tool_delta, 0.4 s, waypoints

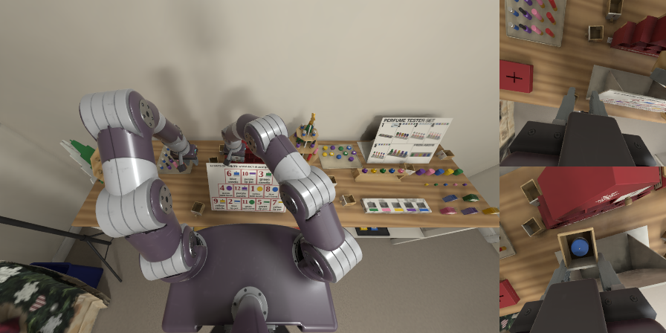R -66 700 503, 3 99 17, 99 0 -14, 52. L -269 642 442, 1 98 18, 100 -1 0, 30. Base. Head 0 57. Camera 939, 0 84 54, 100 0 0

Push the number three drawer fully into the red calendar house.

R506496540501501501490 L501500500500500500500 B500500500
